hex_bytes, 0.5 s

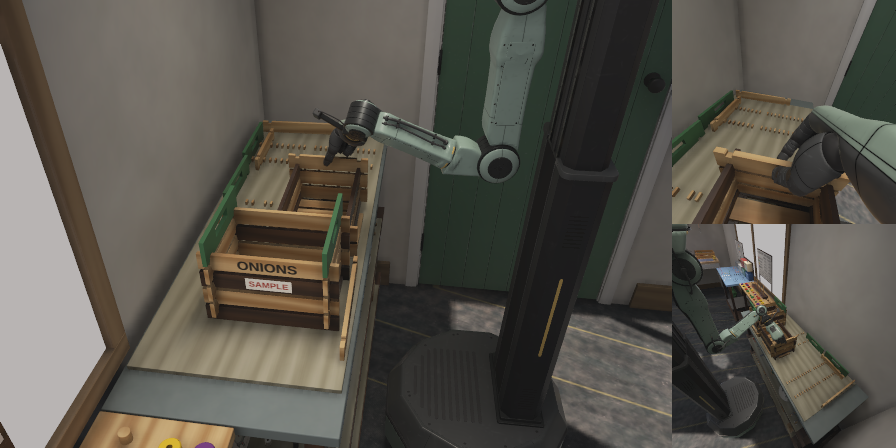R -24 778 1395, -43 89 16, 30 -3 95, 0, tips 20 42 148, 22 69 150, 8 52 78, -13 45 71. Base. Camera 948, 0 58 81, 100 1 0

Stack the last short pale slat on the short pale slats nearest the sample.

800800800800800800F797FC7C68047FF8318048017FA82280080E827800800800
